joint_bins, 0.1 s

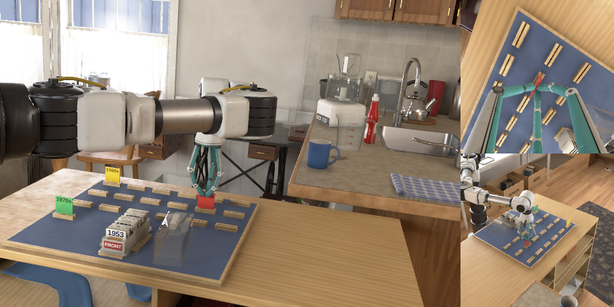R joints 90 96 -91 72 -90 88 22, 359 -708 74, 0 0 -100, -70 71 0, 4, tips 0 -11 200, 5 4 200, -7 5 200. Torso joints 375. Base. Camera -772 -22 561, 80 -54 -27, -54 -84 8

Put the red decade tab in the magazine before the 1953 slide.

131 128 135 128 125 137 128 0 128 133 127 125 126 125 133 125 126 128 128 128 128
